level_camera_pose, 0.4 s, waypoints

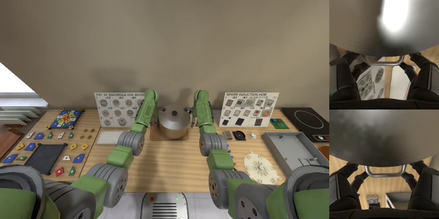R 226 715 503, 0 100 0, 1 0 100, 103, tips 18 -62 146, 18 58 146, -18 47 147, -18 -47 147. L -82 715 506, 0 100 1, -1 1 -100, 101, tips 18 62 147, 18 -55 146, -18 -47 147, -18 47 147. Base. Head 0 49. Camera 827, 0 76 65, 100 0 0
R557679376500600500501500600103t500500500i500500500m500500500r500500500 L479679376500600501499501400101t500500500i500500500m500500500r500500500 B500500500 E500500

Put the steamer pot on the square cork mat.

R557679376500600500501500600096t500506501i500497501m500507500r500492500 L479679376500600501499501400097t500494500i500499500m500492500r500508500 E499500
